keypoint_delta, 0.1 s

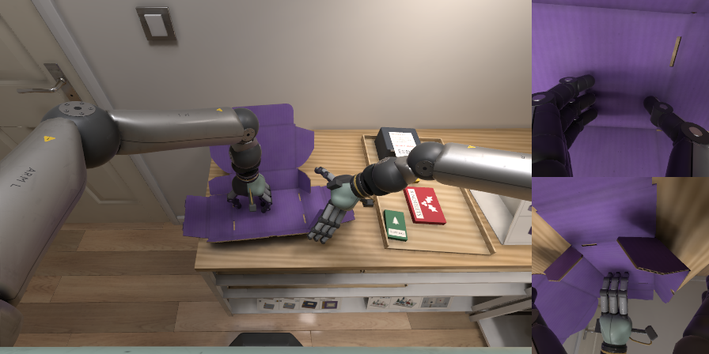R 136 628 382, -57 80 18, -10 15 -98, 126, tips 0 -102 125, 23 102 129, 0 100 130, -23 101 129. L -48 686 416, 1 100 0, -100 1 -9, 58, tips 0 38 145, 23 -38 147, 0 -38 147, -23 -36 146. Base. Head 0 53. Camera 1506, 0 80 60, 100 0 0

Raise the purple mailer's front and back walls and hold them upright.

R497524502499500498501500498t500500500i500501500m500502498r500501499 L499510499490499497503501498t500504501i500501500m500497500r500496501 B500500500 E501500
